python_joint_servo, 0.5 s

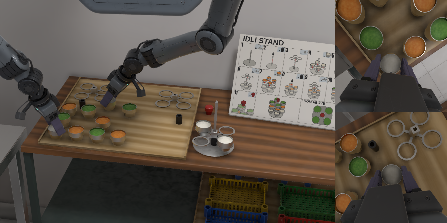R joints 22 -2 -63 53 -22 -30 16, 388 159 49, 19 50 -85, 93 -37 0, 52. L joints 6 66 -83 101 -1 -20 37, 183 308 47, 21 -26 -94, -78 -62 0, 52. Torso joints 709. Base. Camera -1400 -122 1057, 86 3 -51, 4 -100 2
right.servo_j([0.376, -0.040, -1.105, 0.930, -0.383, -0.516, 0.276])
right.gripper.move(0.052)
left.servo_j([0.104, 1.157, -1.441, 1.768, -0.016, -0.341, 0.654])
left.gripper.move(0.052)
torso.move(0.709)
base.move(0.000, 0.000, 0.000)

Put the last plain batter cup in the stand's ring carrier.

right.servo_j([0.348, 0.047, -1.076, 1.128, -0.447, -0.616, 0.322])
right.gripper.move(0.050)
left.servo_j([0.103, 1.218, -1.428, 1.903, -0.030, -0.413, 0.668])
left.gripper.move(0.050)
